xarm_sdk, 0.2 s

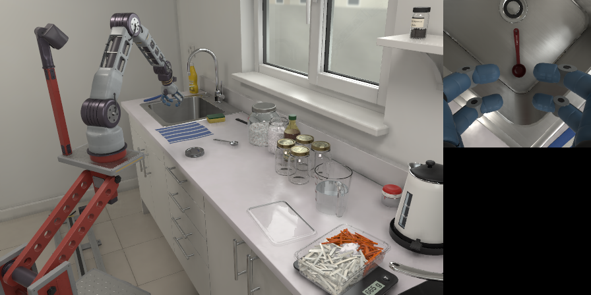R 889 105 993, 37 6 -93, 16 -99 0, 32, tips 19 -24 131, 18 24 131, -18 24 131, -18 -24 131. Base. Camera -851 -1296 1638, 78 49 -39, 51 -86 -5
arm.set_servo_cartesian([889.2, 105.4, 992.7, 179.9, -21.9, 9.5])
arm.set_gripper_position(215)
arm.move_thumb(18.5, -24.0, 130.7)
arm.move_index(18.4, 23.8, 130.6)
arm.move_middle(-18.4, 24.1, 130.6)
arm.move_ring(-18.4, -24.0, 130.8)
base.move(0.0, 0.0, 0.0)

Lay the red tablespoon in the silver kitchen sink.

arm.set_servo_cartesian([870.0, 102.4, 1021.9, 180.0, -24.3, 9.5])
arm.set_gripper_position(211)
arm.move_thumb(18.5, -23.9, 130.7)
arm.move_index(18.4, 23.4, 130.9)
arm.move_middle(-18.4, 24.7, 130.2)
arm.move_ring(-18.4, -24.2, 130.7)
base.move(-0.1, 0.0, 0.0)
